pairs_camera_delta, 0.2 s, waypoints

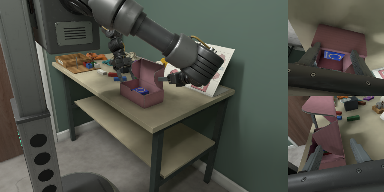R 110 -93 1093, -62 -2 79, 77 -24 59, 64. L -96 -99 1245, 32 95 -2, 77 -25 59, 72. Base. Camera 521, 3 -91 -42

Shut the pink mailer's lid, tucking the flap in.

R: position x=+13 y=-35 z=-32 rotation rx=-5.3 ry=+2.3 rz=-5.4 | L: position x=-1 y=+9 z=+3 rotation rx=+0.3 ry=-0.4 rz=+0.7 grip=+1 | base forward=+0 left=+0 turn_left=+0.0
